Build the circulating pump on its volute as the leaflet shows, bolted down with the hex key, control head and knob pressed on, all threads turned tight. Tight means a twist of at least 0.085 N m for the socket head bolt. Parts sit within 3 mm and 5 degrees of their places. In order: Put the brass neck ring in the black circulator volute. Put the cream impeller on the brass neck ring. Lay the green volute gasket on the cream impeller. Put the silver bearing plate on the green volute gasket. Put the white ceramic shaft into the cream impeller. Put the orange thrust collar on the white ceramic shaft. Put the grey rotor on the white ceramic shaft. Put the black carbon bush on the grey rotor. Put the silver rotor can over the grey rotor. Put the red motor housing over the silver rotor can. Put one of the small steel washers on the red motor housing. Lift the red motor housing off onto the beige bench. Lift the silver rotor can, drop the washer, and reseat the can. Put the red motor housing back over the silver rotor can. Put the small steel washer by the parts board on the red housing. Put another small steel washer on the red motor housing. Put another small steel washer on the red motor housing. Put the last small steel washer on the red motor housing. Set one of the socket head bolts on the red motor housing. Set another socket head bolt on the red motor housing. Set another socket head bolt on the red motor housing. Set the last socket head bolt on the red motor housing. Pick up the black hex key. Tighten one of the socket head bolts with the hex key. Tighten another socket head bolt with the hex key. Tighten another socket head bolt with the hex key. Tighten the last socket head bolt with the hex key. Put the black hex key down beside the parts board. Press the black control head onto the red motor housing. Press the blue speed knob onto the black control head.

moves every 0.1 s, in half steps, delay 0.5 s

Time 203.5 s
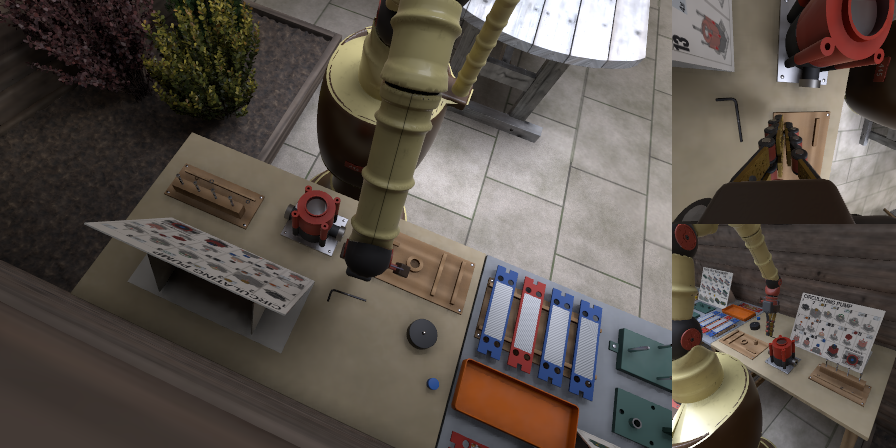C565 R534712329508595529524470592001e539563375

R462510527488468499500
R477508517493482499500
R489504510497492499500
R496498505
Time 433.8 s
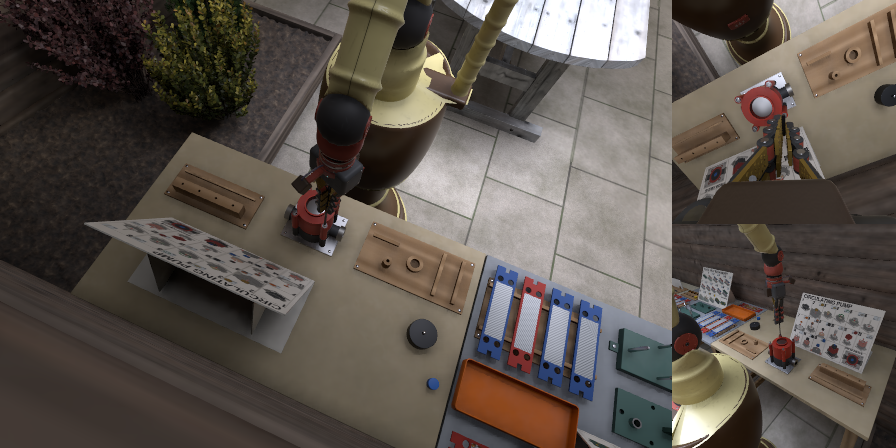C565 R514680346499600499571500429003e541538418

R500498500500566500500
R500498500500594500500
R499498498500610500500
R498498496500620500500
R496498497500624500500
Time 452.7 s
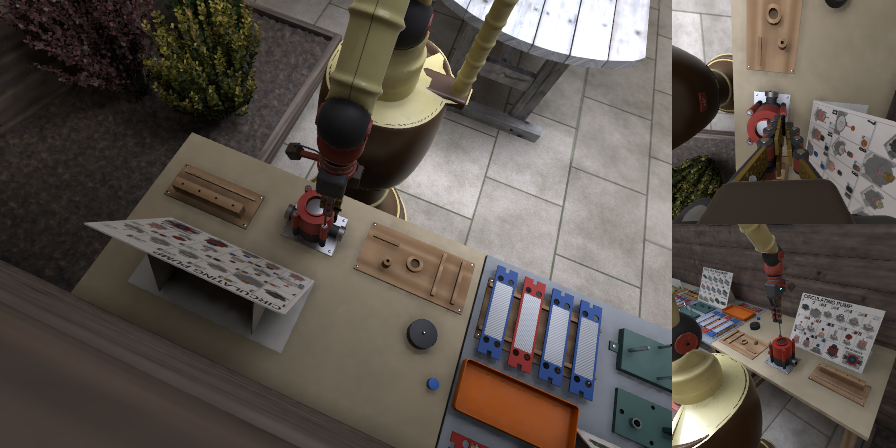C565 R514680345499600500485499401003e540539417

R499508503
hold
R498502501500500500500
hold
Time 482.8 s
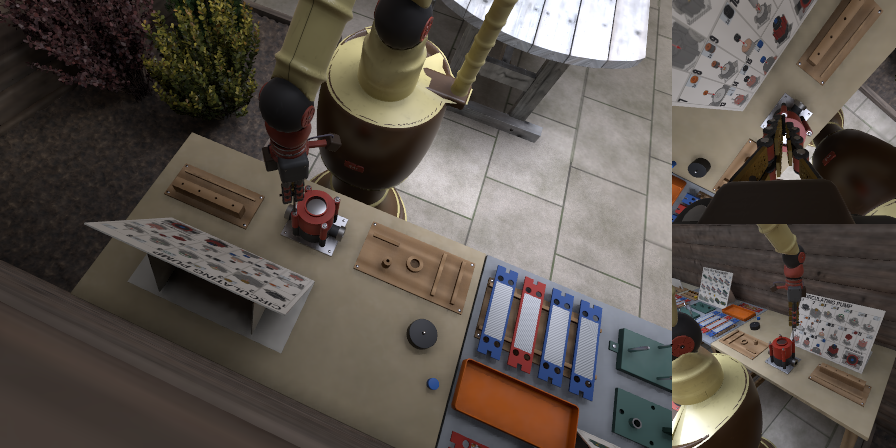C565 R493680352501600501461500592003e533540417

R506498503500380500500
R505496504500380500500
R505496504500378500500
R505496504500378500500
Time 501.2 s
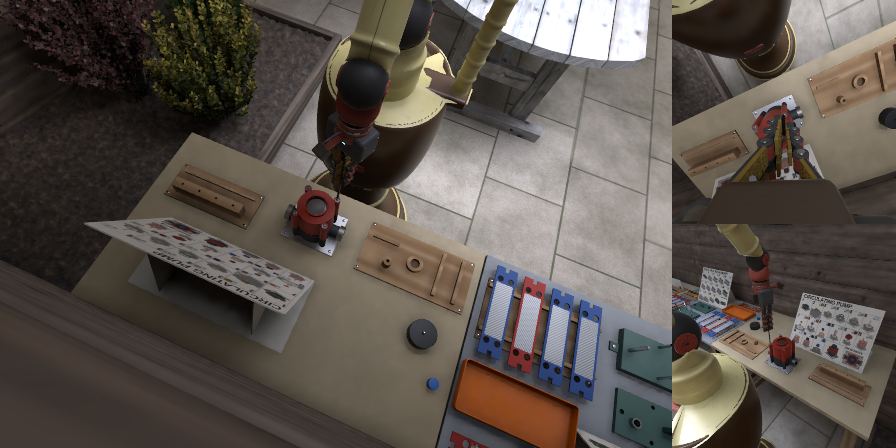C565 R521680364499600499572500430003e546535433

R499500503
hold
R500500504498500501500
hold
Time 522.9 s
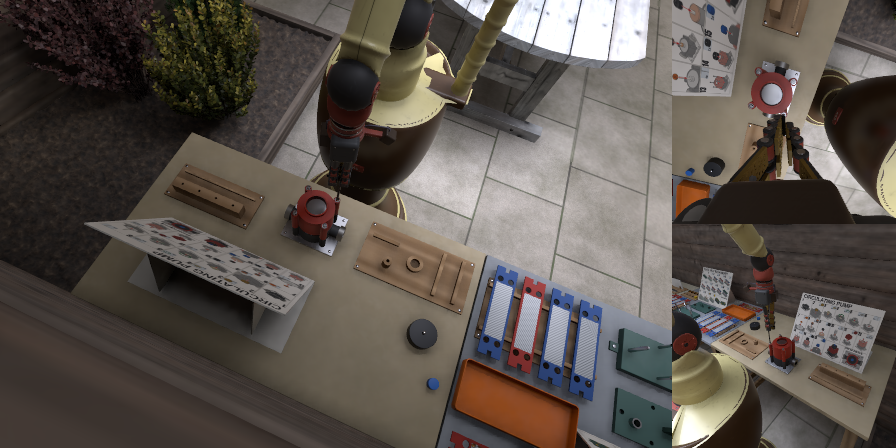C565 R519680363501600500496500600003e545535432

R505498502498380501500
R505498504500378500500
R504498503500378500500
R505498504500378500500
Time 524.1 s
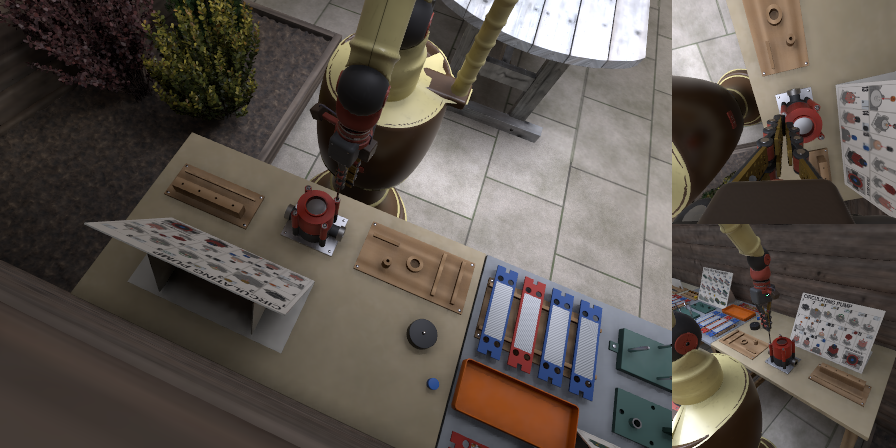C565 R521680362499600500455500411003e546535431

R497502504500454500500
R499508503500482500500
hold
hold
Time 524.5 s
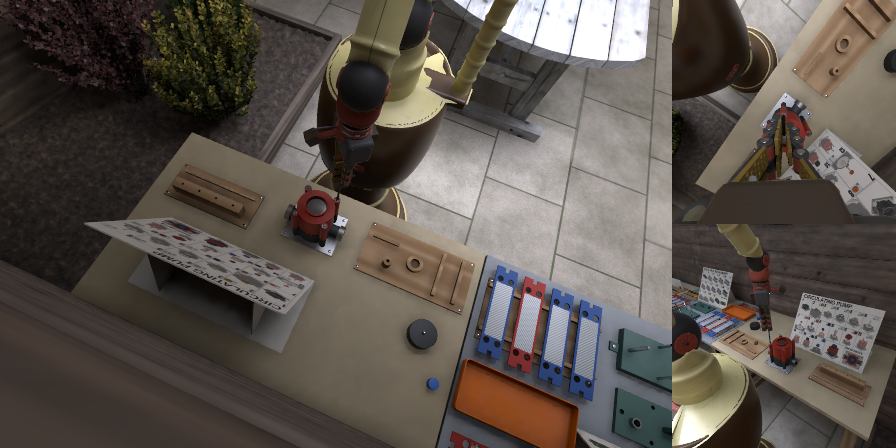C565 R521680363499600499539499408003e546535433

hold
hold
R499498503500532500500
R500498500499566498500
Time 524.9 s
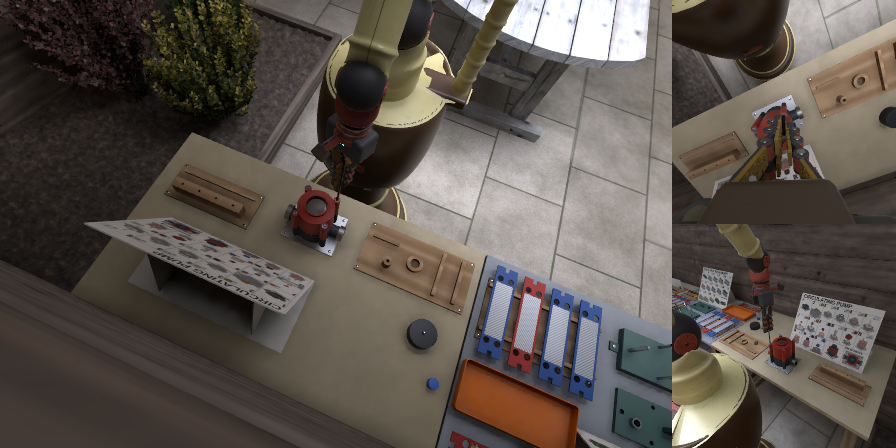C565 R521681364499600499571500430003e546535432

R499498498499594498500
R499498498500612500500
R498498496500620500500
R498498496500622500500
R496498497500624500500
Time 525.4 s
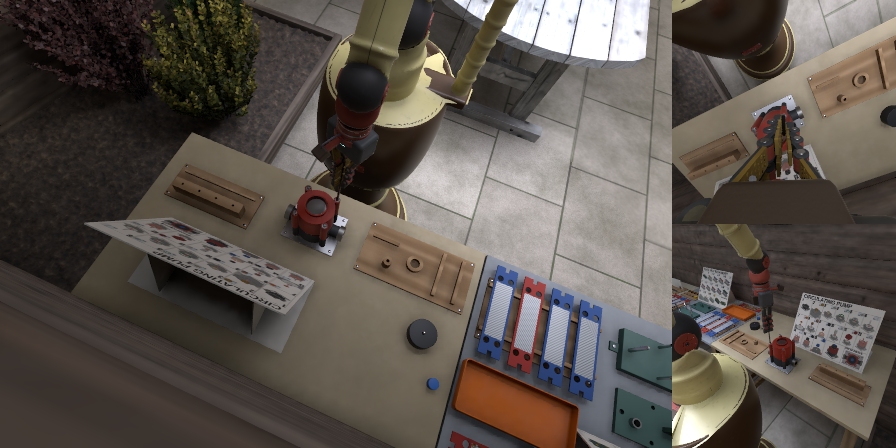C565 R521681364499600499566500425003e546535432

R495498498500624500500
R493498499500622500500
R493498499500622500500
R492498502500624500500
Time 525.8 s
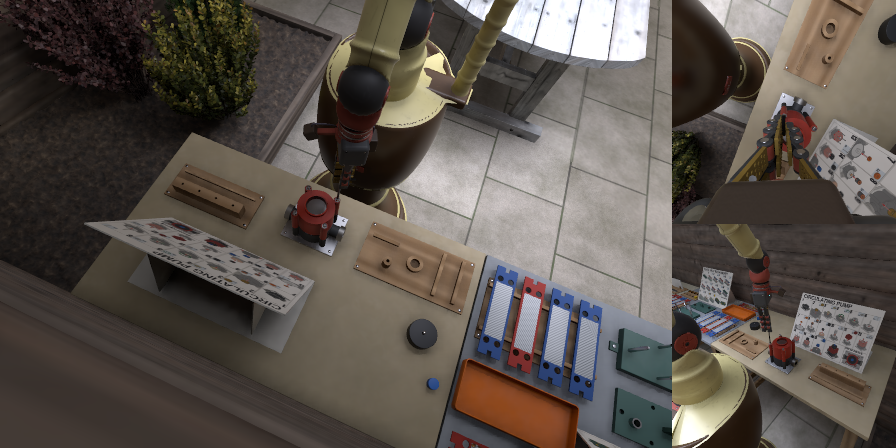C565 R522681363499600500496500400003e546536431

R493498504498624501500
R491498505498624501500
R492498506500622500500
R494498506502622499500
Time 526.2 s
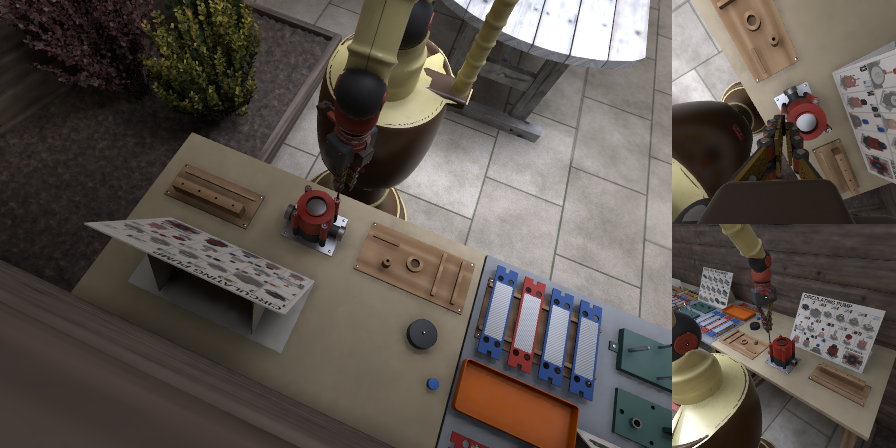C565 R521681362500600501420501440003e545536429

R495498507503622501500
R496498509501624502500
R496498509501624502500
R498498510500624500500
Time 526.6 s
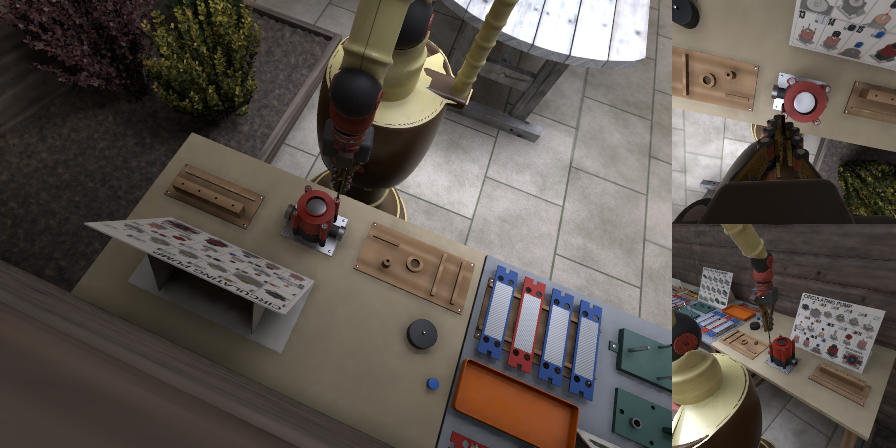C565 R520681362501600500403501525003e545536429

R498498510500622500500
R500498509500622500500
R502498508502624499500
R502498508503624501500
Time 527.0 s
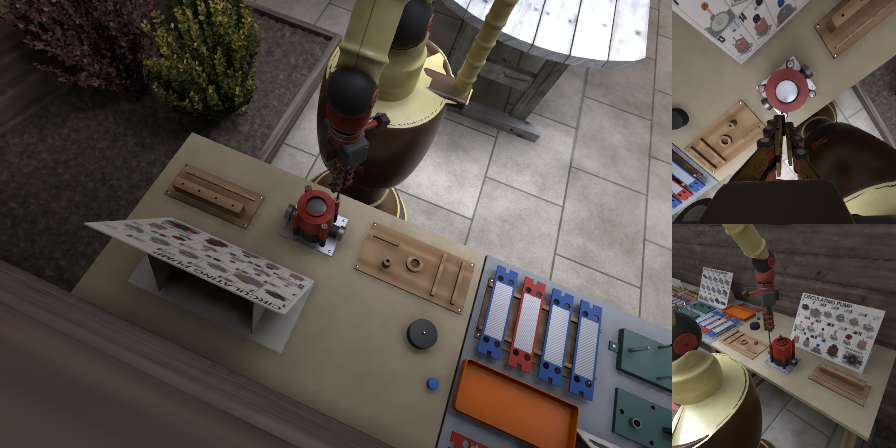C565 R519682362502600500458501591003e544536429

R504498507502620499500
R503498505502604499500
R503498505502584499500
R502498504502548499500
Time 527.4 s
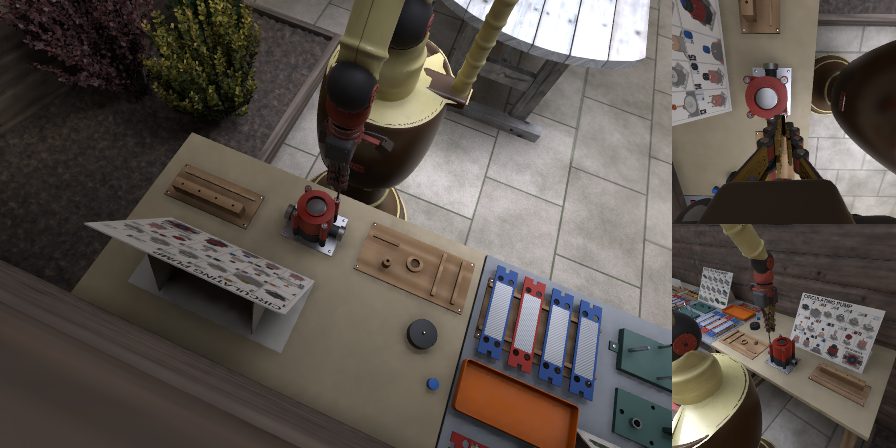C565 R519682364502600498544501590003e545536431

R500498504500518500500
hold
hold
R499492503503494501500
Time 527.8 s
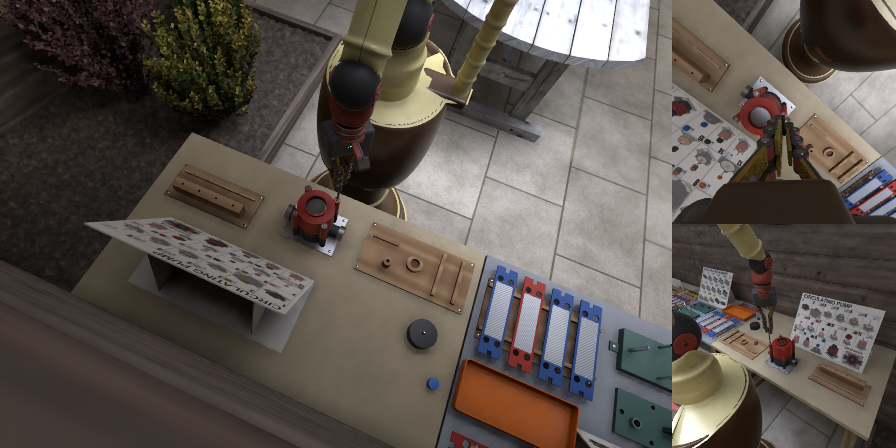C565 R520682364501600498596500528003e545535432

R499486503503482501500
R496486502502458499500
R495492503500434500500
R494498501498408501500
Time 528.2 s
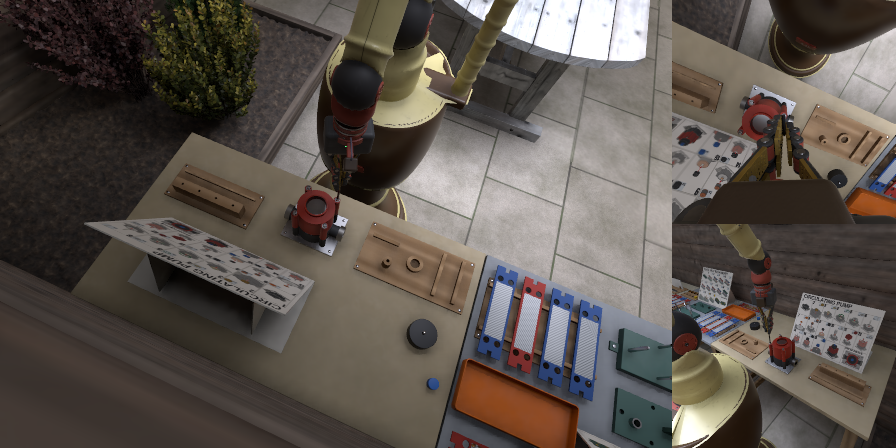C565 R520682364500600498600500506003e546535432

R493498499498390501500
R495498498500382500500
R495498498500378500500
R497498499501378502500
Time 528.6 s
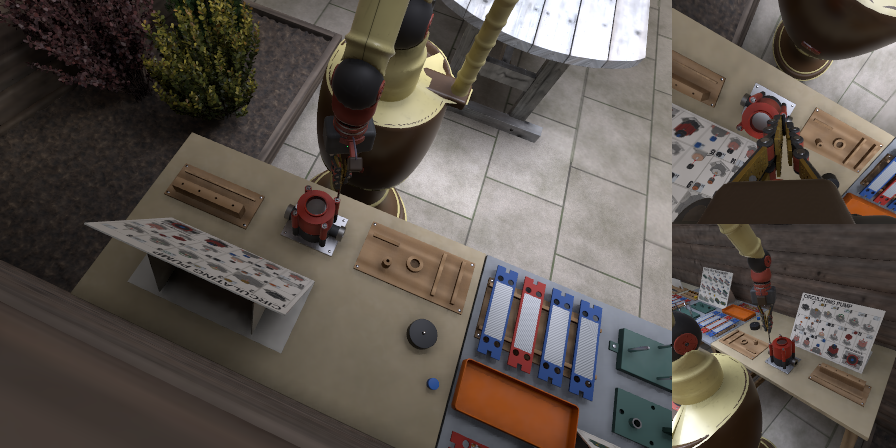C565 R520680364500600499598500520003e546535433

R499496498500378500500
R500496496500378500500
R500496496498378501500
R501498497498380501500
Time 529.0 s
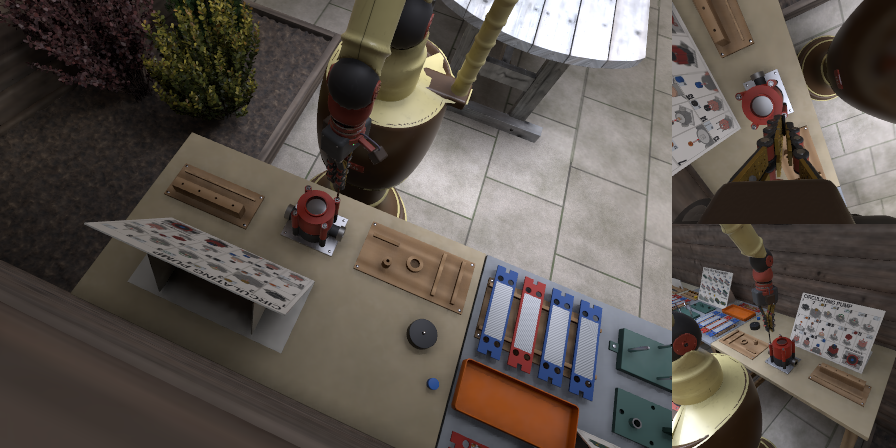C565 R519680364501600499558500581003e545535432

R502498499500380500500
R503498501501378502500
R504496500499378503500
R505496502498378501500
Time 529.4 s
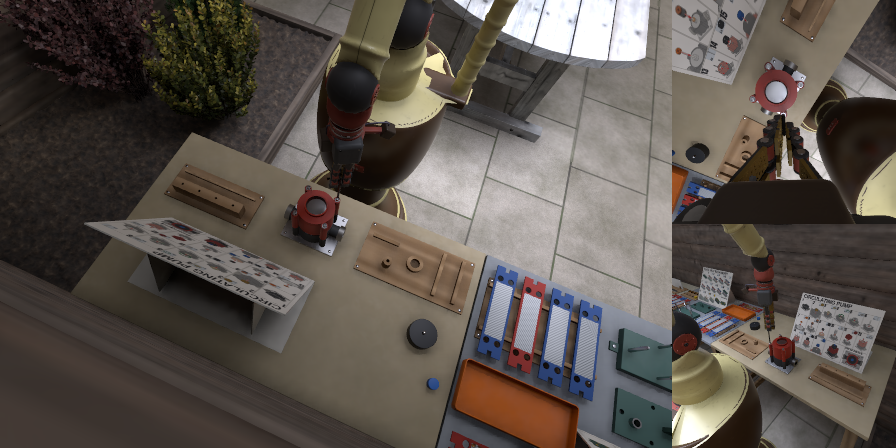C565 R519680363502600500474500597003e545535430

R505496502500378500500
R504498503500378500500
R503498505500378500500
R504498507500378500500
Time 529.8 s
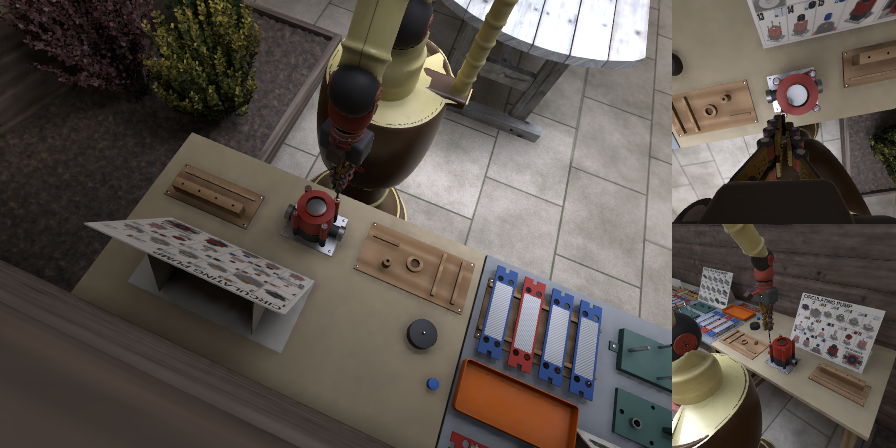C565 R519680362501600501409500542003e545536430

R504496507499378503500
R502496508499378503500
R500498509500380500500
R499498507500380500500
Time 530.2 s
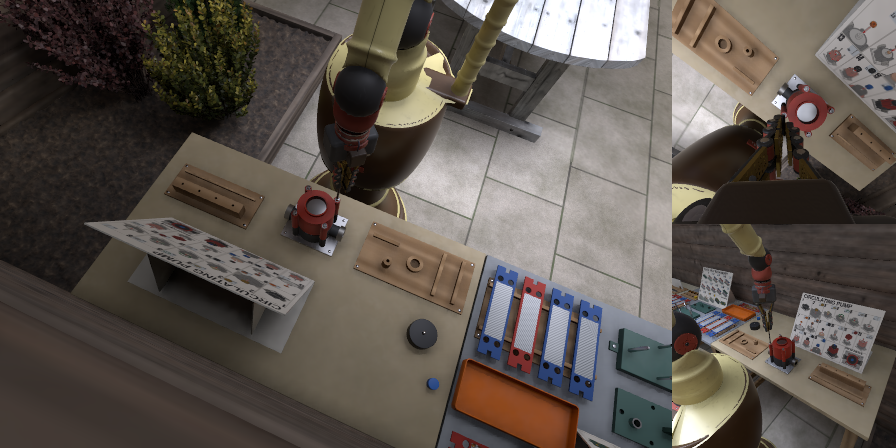C565 R521680362500600501410500457003e545536430

R497498508500382500500
R497496508501396502500
R497498506501418502500
R497502504500452500500
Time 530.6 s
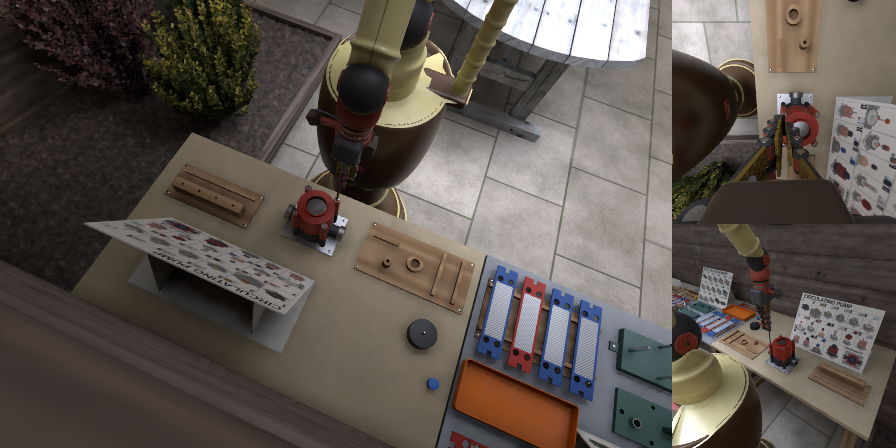C565 R521680363498600500476499403003e546535432

R499508503
R499506503498496501500
hold
R499498503500500500500
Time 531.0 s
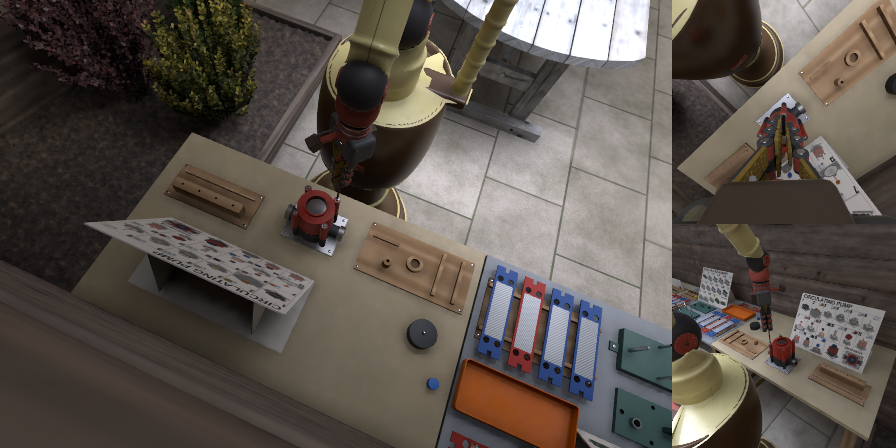C565 R521680364499600499554500416003e546535433

hold
hold
R499498503500532500500
R500498500500566500500
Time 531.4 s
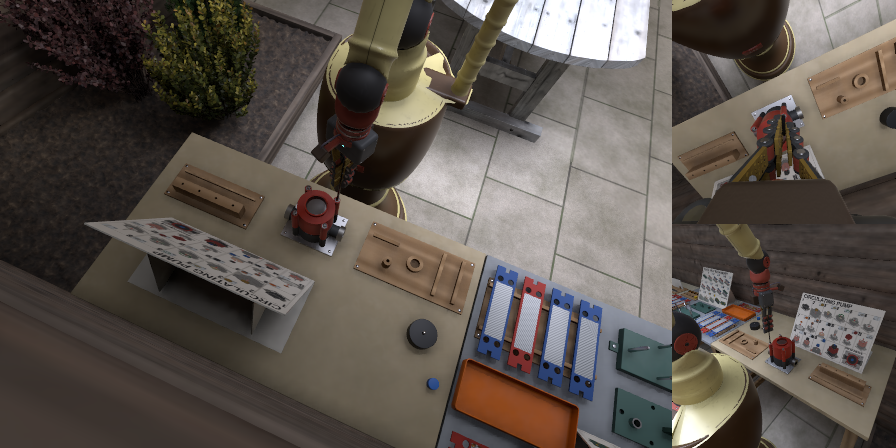C565 R521682364499600499571500430003e546535432

R500498500500594500500
R499498498500612500500
R498498496500622500500
R498498496500622500500
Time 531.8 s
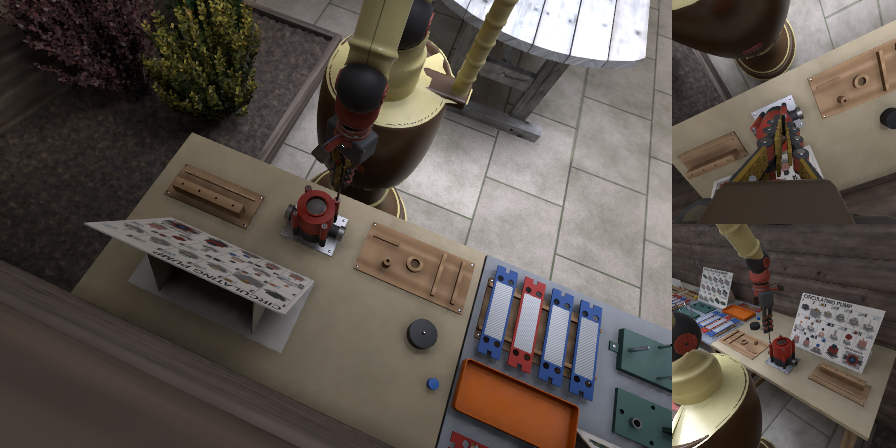C565 R521682364499600499571500430003e546535432

R496498497498622501500
R495498498498624501500
R493498499500624500500
R491498500500622500500
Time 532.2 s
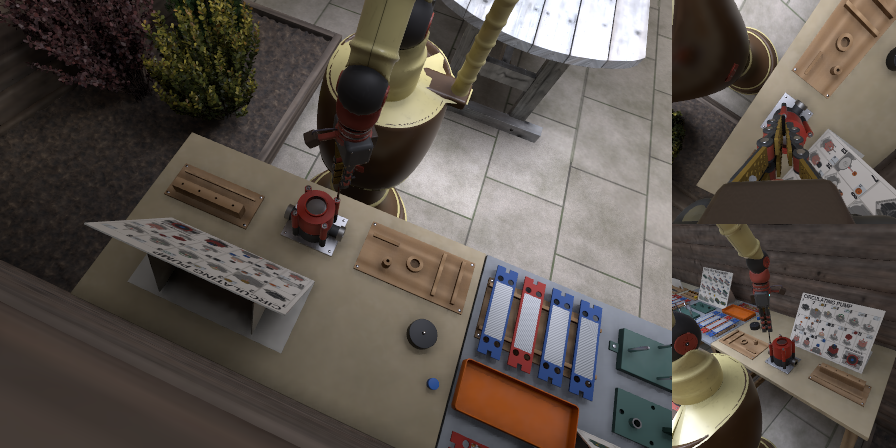C565 R522682363499600500517500402003e546536431

R492498502500622500500
R493498504500624500500
R493498504500624500500
R492498506500624500500
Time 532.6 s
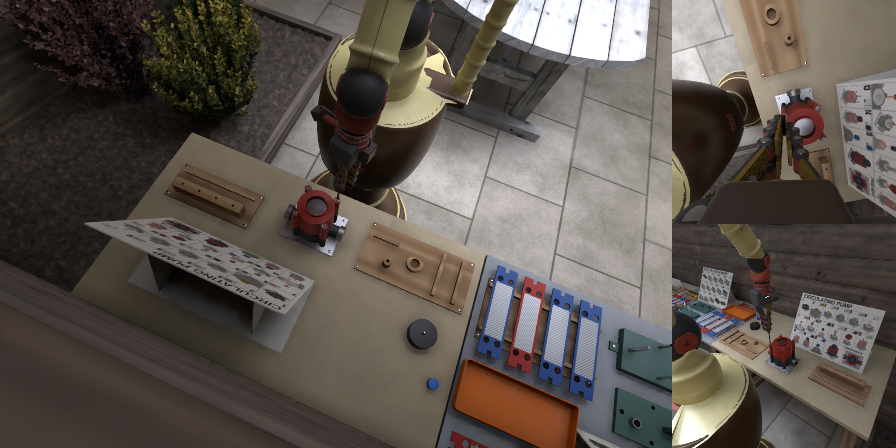C565 R521682362499600500435500424003e545536430

R492498506500624500500
R495498507501622502500
R496498509501622502500
R496498509500622500500
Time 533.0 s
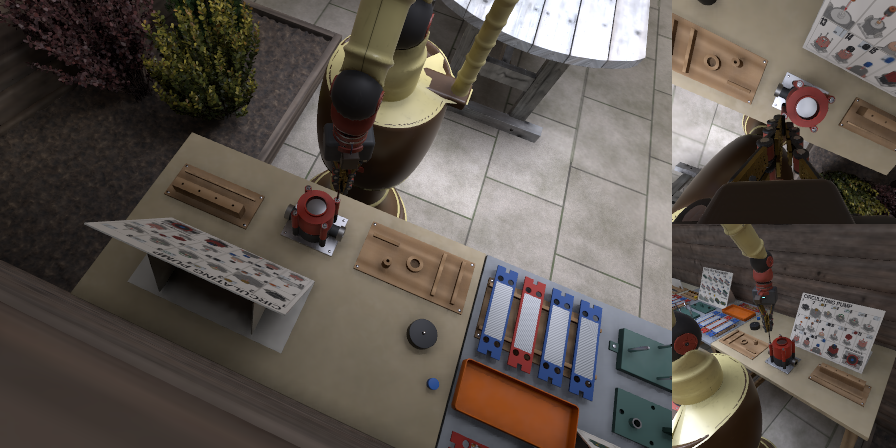C565 R520682362501600501400501503003e544536429

R497498508500624500500
R498498510500624500500
R500498509500624500500
R498498501500476500500
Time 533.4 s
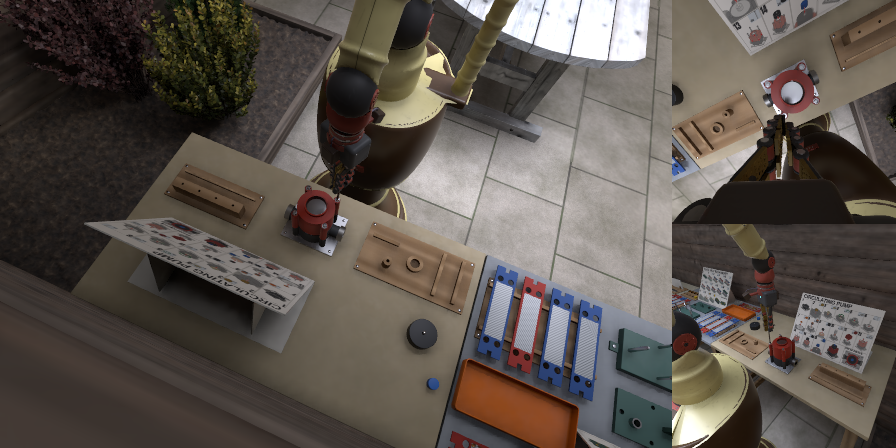C565 R519682362502600500439501580003e544536429

hold
hold
hold
hold
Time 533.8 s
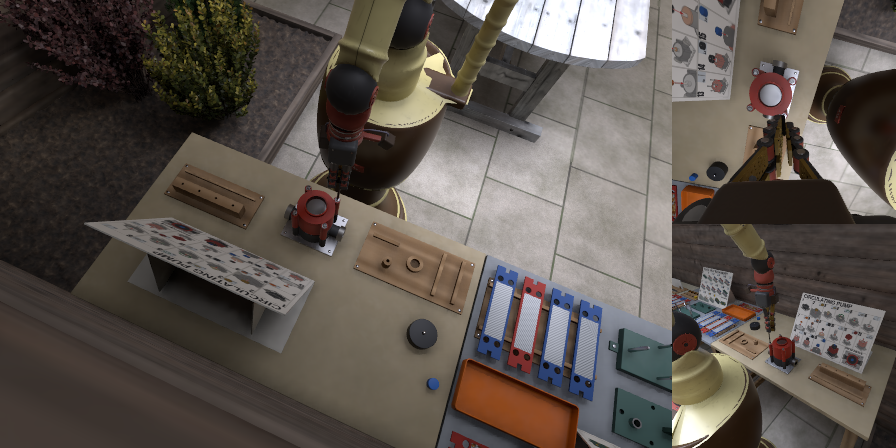C565 R519682363502600499523500597004e545536430

R500496504500518500500
R502494504503534501500
R502490504503528501500
R499484503
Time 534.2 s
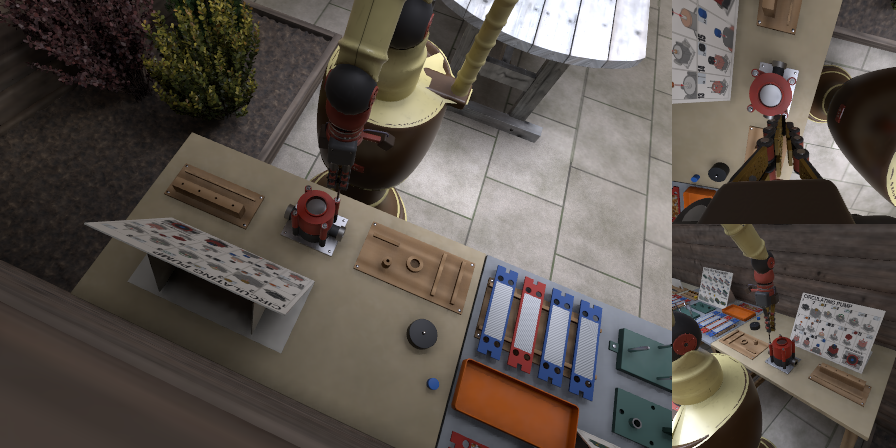C565 R519682363502600499513500599004e544536430

R496480505499498498500
R489478506499490498500
R474484511500472500500
R457492516501452502500
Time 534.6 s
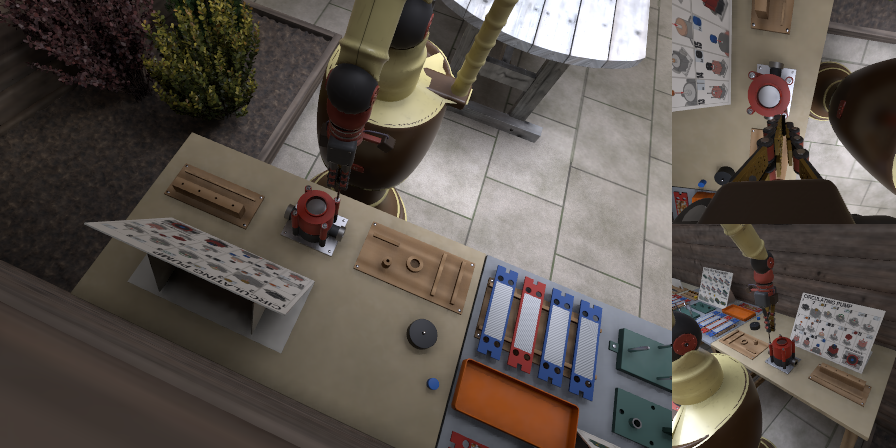C565 R519682363501600499524500597004e545536430

R441498522501434502500
R436498525500428500500
R442498524500434500500
R456498519501448502500
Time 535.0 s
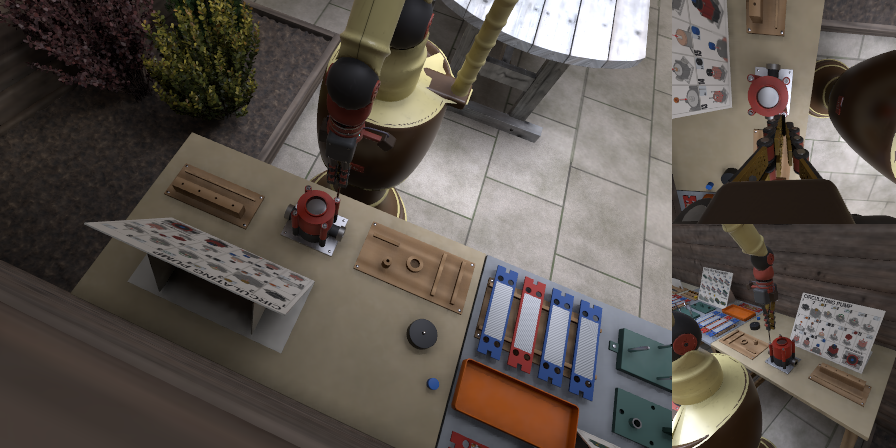C565 R518678364502600500526500597003e545535433

R473506512500466504500
R487516505499484503500
R495518503501494502500
R499514503
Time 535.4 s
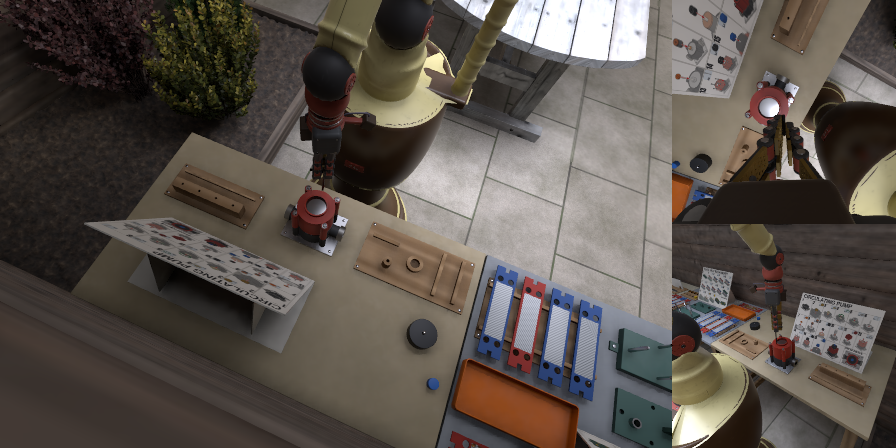C565 R508678367502600500484500599003e543535432

hold
hold
R500502504
R501500502
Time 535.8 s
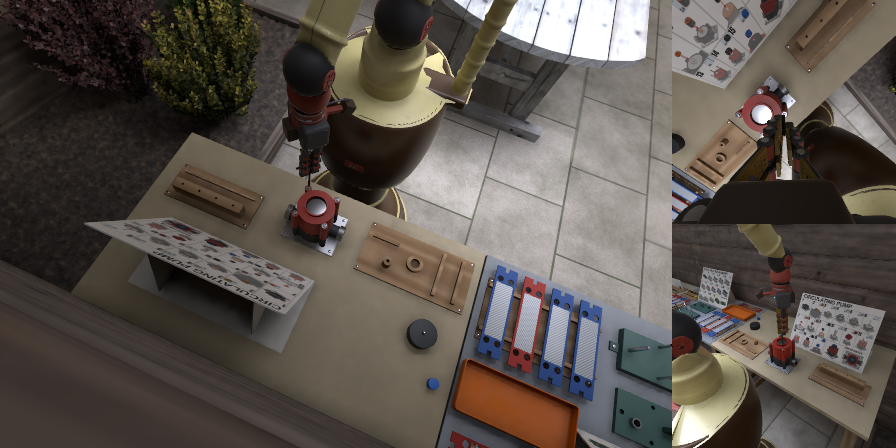C565 R501680370501600500458500591004e541536431

R501498502
hold
R504498503
hold
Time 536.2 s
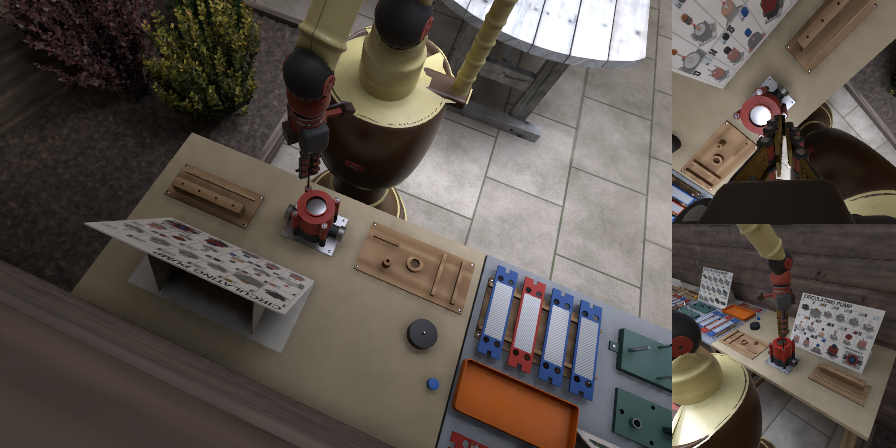C565 R501681369501600501458499591003e540536429

R501498506
hold
R496498505
hold
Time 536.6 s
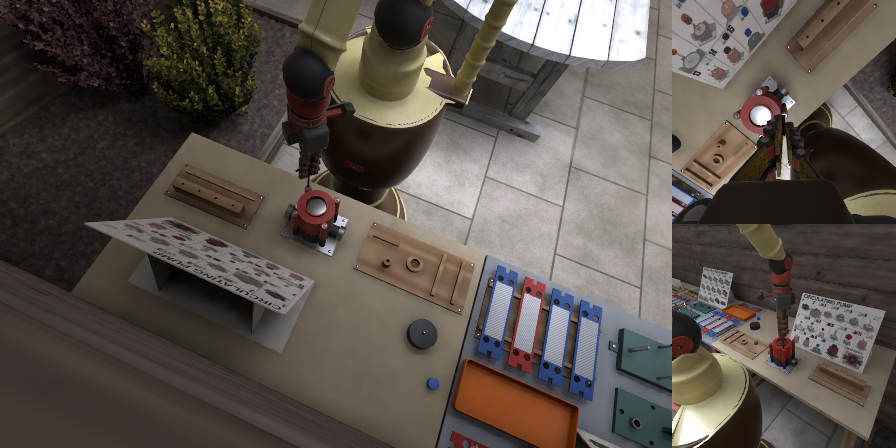C565 R501681369501600501458499591003e540536429

R496498502
R496498500
R497498499
R499498498
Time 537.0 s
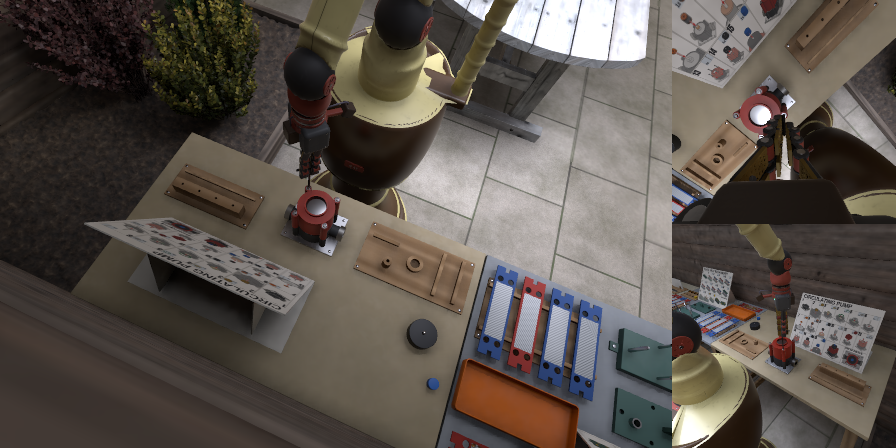C565 R501681370501600501458500591003e540536430

R502498499
R503498501
hold
R500498504497500499500
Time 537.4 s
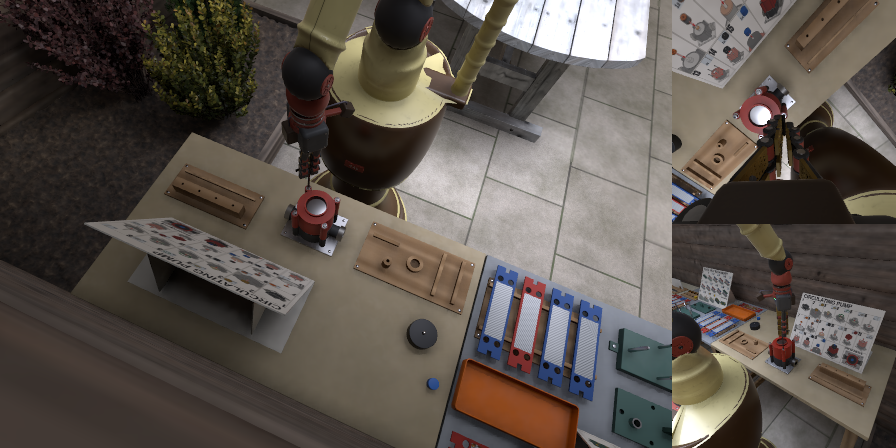C565 R501681370502600501458500591003e540536429

R498500505
R497504504
hold
hold
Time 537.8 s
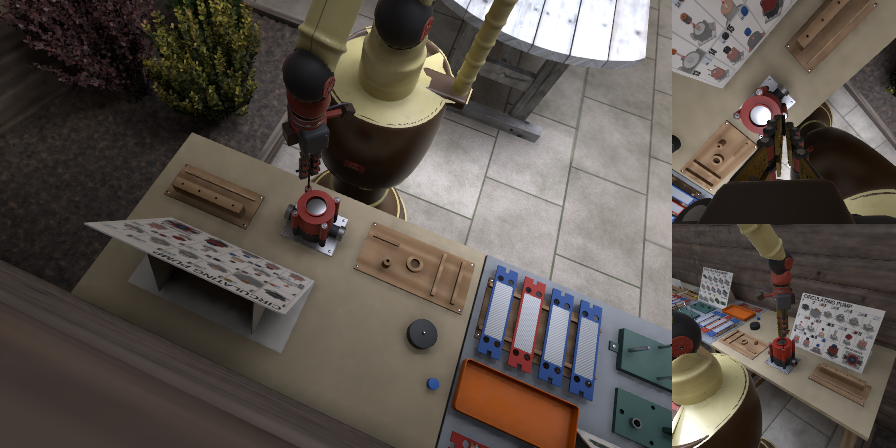C565 R501681369501600502458499591003e540536429

hold
R499498503499514503500
R499498503499530503500
R498498505498536501500
